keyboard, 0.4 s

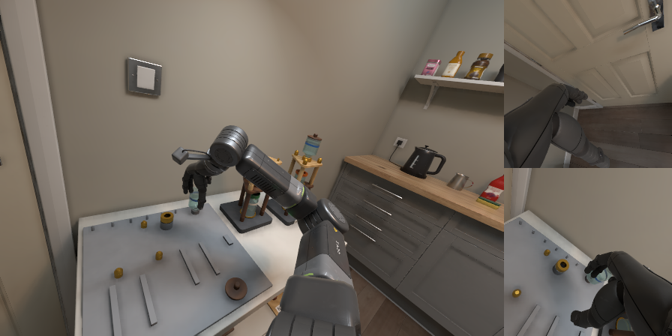R -96 321 481, 1 100 0, -63 1 78, 68, tips 16 5 124, 24 88 125, 7 89 126, -10 40 66, -22 40 59. L -440 115 0, 0 100 0, 92 0 -38, 96, tips 15 12 123, 21 -106 124, 4 -106 125, -13 -107 122, -28 -104 102. Base. Head -68 17. Camera 498, 9 37 92, 97 -23 0

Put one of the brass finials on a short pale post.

R> a38 f63 s54 e1
